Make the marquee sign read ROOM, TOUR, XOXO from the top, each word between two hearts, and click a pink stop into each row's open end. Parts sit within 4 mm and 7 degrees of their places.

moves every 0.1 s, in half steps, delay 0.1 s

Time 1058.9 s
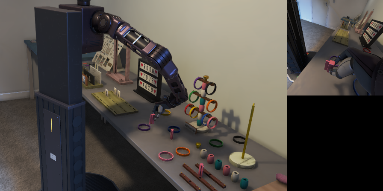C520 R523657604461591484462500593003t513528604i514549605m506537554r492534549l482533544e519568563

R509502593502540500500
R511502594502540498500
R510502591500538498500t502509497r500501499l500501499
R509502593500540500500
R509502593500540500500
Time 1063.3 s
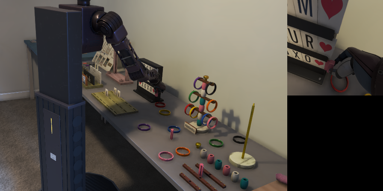C520 R533664722483591539591499541003t514528604i514549605m506538553r492535547l482535542e496605635

hold
hold
hold
R495498505t502515495i502484494r499501501l500500501
R492498511t503524489i504475488m500499501
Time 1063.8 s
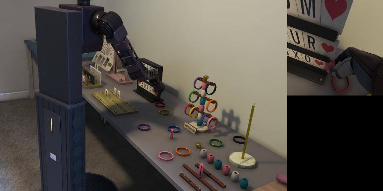C520 R533664723483591539591499541003t514528604i514549605m506538553r492535547l482535542e496605636

R489498514t504527487i505473486r500501500
R487498516t505527487m500500499
R486498520500500500500
R484498521
R486498522t508526488i506473486
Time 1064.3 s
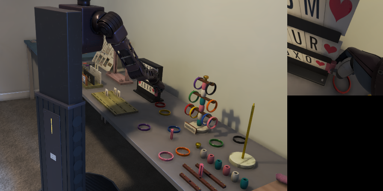C520 R532664724484591538591500541001t510529603i513549605m506538553r492536547l481535543e495604638

R486498520t506525488i506472485
hold
hold
R492498511t506522490i505475487l500500499
R495498503t505517494i504480491
R498498498t504512496i503484494
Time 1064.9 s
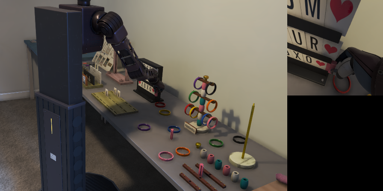C520 R532664724484591538591500540001t510530603i513549605m506538552r492536547l481535543e495604639

R501498492t503509498i502487496
R501500492t502508498i502490497
Rt501506498i501491497e512498492
Rt500505498i501492497m500500501l501500501
Rt499504499i501493498m500500502r500500501
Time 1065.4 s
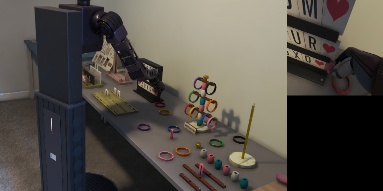C520 R533664724483591539591499541003t512528604i513549606m506538552r492536547l481535542e496605636

Ri501494498r500499501l501499502
Rt499504499m500499502r500499502
Ri501495498m500499502l500499502
Rt499502499i500497499m500500501l500500501
R499498494t499500500i500499500m500501499r500501499l500501499
Rt500498500i500502500
R501500492t500496500i500504500
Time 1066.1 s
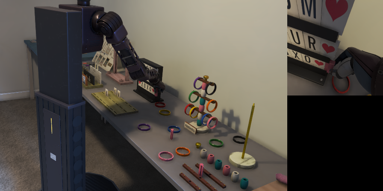C520 R533664723483591539591500541004t512527604i513550606m506537555r492535549l482534545e497604636

R503498486t500494500i499507499m500500501r500499501l500500501
R507496475500498500500t500496500m500501503r500500502
R500492457t501498500m500499505r500498503l501498503
R481484438i500501500r500499503l500499503
R459474425m499500502
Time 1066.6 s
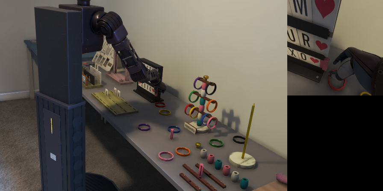C520 R534663718483591538591500542013t512522604i512557605m506538557r492535550l482534545e499606629

R441468424m499500502r500500502l500500501
R432468429l500500501
R431470432m500500502r500500502l500500501
R441476443m500500502l500500501
R459482460l500500501e491502452
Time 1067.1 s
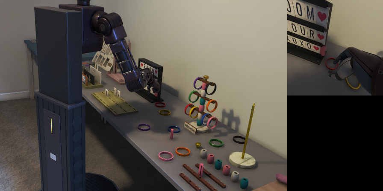C520 R521656700483591538591499542013t513521604i513558605m505537560r492534554l482533548e494612606

R474490477r500499501l501499502
hold
hold
hold
hold
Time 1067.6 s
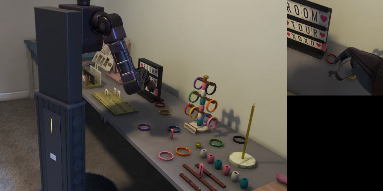C520 R515654694483591538591500542013t513521604i513558605m505537562r492534555l482532550e492613599

hold
hold
R500500502
hold
R498500502
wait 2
B499497503
B497487511
R500500500 B494473523
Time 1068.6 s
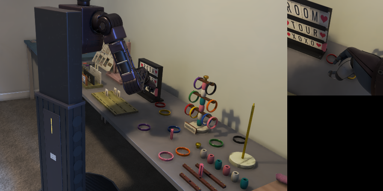C520 R515654694483591538591500542013t513521604i513558605m505537562r492534555l482532550e492613599

B491460534
B489451540
B488449542
B489452541
B491460534
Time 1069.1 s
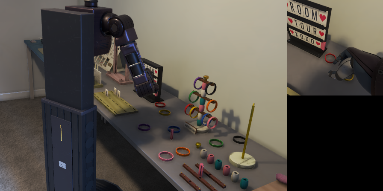C520 R520654689478591536585500553013t513521604i513558605m505537562r492534555l482532550e509613592

B494471525
B497485513
hold
hold
hold
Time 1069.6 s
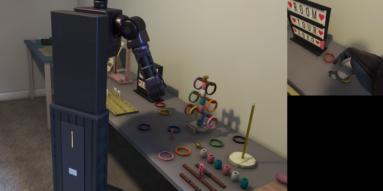C520 R522654686475591534580500560013t513521604i513558605m505537562r492534555l482532550e519613589

hold
hold
hold
hold
R498500500500498500500
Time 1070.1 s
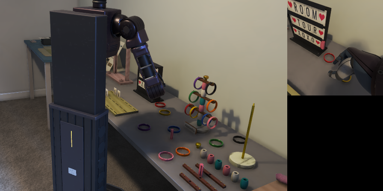C520 R522654686475591534580500559013t513521604i513558605m505537562r492534555l482532550e519613589

R501500484500488500500
R506500469500474500500
R508500457500464500500
R508498455500460500500
R506498454500460500500
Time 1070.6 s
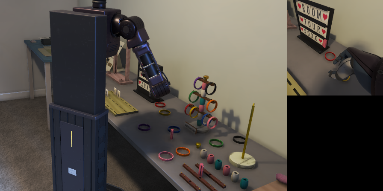C520 R523654681470591530570500571013t513521604i513558605m505537562r492534555l482532550e526608583

R506500454500460500500
R507500452500458500500
R507500452500458500500
R507498452498458502500
R507498452498460502500
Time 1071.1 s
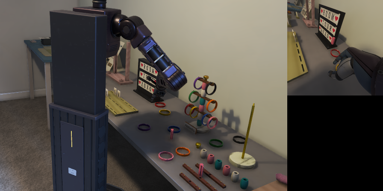C520 R525654668462591518541499591013t513521604i513558605m505537562r492534555l482532550e542594576

R507500452500460500500
R507500452500460500500
R509500453498458500500
R511500453498460500500
R506498454500460500500
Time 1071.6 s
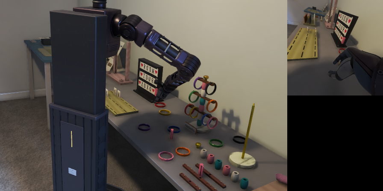C520 R527654656459591503507500600013t513521604i513558605m505537562r492534555l482532550e555577578

R500496453500458502500
R500496453500458502500
R502498454500458502500
R504500454500458500500
R504498454500458500500
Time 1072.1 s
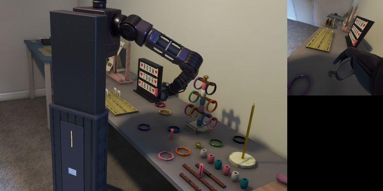C520 R529654643460591488472500596013t513521604i513558605m505537562r492534555l482532550e556574575

R504500454500458500500
R504500454500458500500
R504500454500460500500
R505498452500460500500
R505498452498460500500
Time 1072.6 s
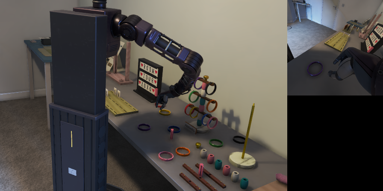C520 R531654631466591475440499580013t513521604i513558605m505537562r492534555l482532550e556574574

R505500452498458500500
R504500454498458500500
R502500454500458500500
R503500452500460500500
R503500452500460500500
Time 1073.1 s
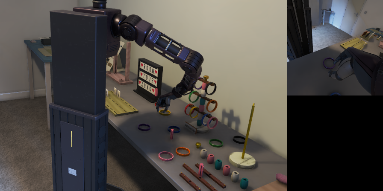C520 R533654618477591465415500553013t513521604i513558605m505537562r492534555l482532550e556573574

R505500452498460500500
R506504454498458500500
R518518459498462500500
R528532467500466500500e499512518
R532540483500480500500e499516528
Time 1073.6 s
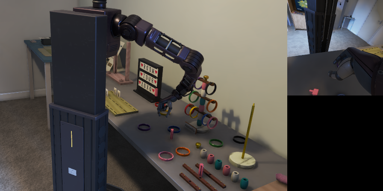C520 R535655606491591459402500521013t513521604i513558605m505537562r492533555l482532550e556573574

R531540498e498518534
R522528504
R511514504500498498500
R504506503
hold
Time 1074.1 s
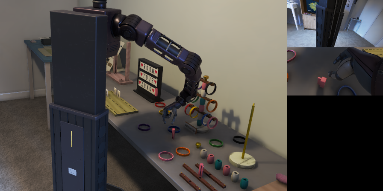C520 R542663604494591458401499512013t513521604i513558605m505537562r492534555l482532550e556577580

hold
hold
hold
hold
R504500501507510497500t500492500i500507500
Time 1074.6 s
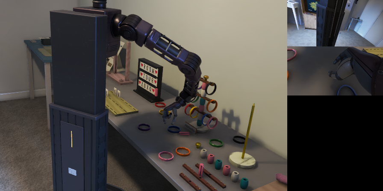C520 R542664604495591458401500511013t513521604i513558605m505537562r492534555l482532550e556577580

R510500502515522497500
R516500503521528494500
R516500503523530494500
R516500503524530492500
R516500503522530490500
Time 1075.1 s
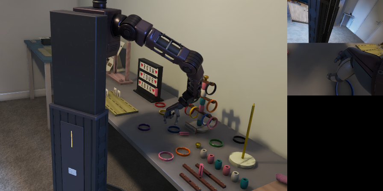C520 R545664605492595471404501528024t513514604i513565605m505537562r492533555l482532550e556573574

R516502503522530490500
R516502503522532490500
R516502503523532488500
R513500504521530486500
R513500504519530485500
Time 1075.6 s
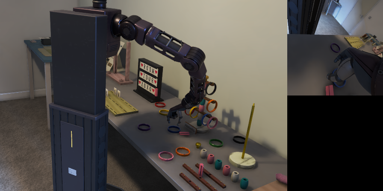C520 R550665607496600492415501553025t513514604i513565605m505537562r492533555l482532550e556568566

R513502504519530485500
R513502504519530483500
R511502506517530483500
R513502506516532481500e484502467
R513504506516532481500e475512459
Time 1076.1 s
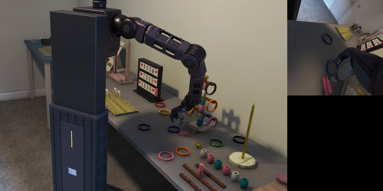C520 R554665608510599508433501574025t513514604i513565605m505537562r492533555l482532550e555564560

R511504506514530480500e466522453
R511504506512530480500
R513504506512530478500
R513502506512530478500
R513502506510530477500
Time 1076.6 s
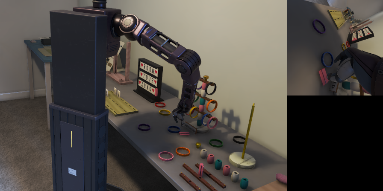C520 R558666610530594514455501589025t513514604i513565605m505537562r492533555l482532550e547569549

R513504506509532475500
R513504508507530475500e445546476
R513504508506530477500e454542485
R512502512506528477500
R510502510506526481500
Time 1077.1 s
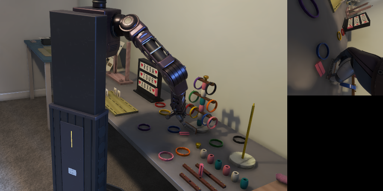C520 R562667611551585509480501598025t513514604i513565605m505537562r492533555l482532550e533580541

R507502507503518486500
R503500505502510490500
R501500504
R500500502500502498500
R500500502
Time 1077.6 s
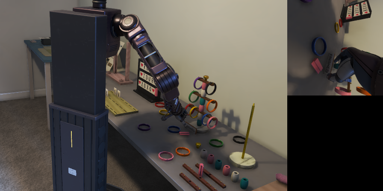C520 R565667612561579504495500600025t513514604i513565605m505537562r492533555l482532550e526586540

hold
hold
R498514500
R498530500
R500542498500498500500
R500548498
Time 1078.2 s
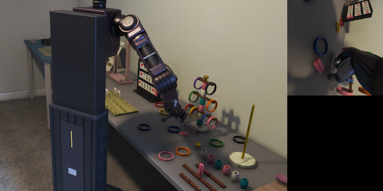C520 R565670612561579503495500600025t513514604i513565605m505537562r492533555l482532550e524589541

R498546500
R498538502
R500524502
R500516502
R498512502
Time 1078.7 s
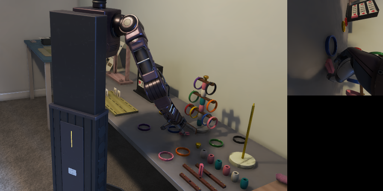C520 R565680611561579504494499600025t513514604i513565605m505537562r492533555l482532550e516598546

R498512500
hold
R500502502
hold
Rt501505500i500496500
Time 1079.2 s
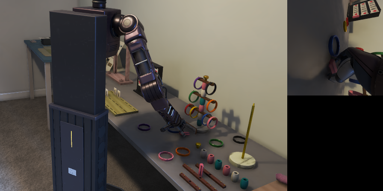C520 R565682611562579504494499600025t512514604i513565605m505537562r492533555l482532550e514600547

hold
Ri500496500
Rt501504500i500495500
Rt501504500
Ri500495500
Rt501504500i501495500
Rt501504500i501495500
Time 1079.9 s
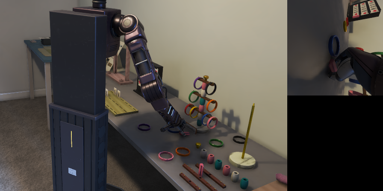C520 R565682611562579504494499600017t512519604i512560605m505537562r492533555l482532550e514600547

Rt501504500i501494500
Rt501504500
Rt501500500i500497499
Rt501504499i501493498l500500499
Rt501508498i501489497m500500497r500500498l500500498
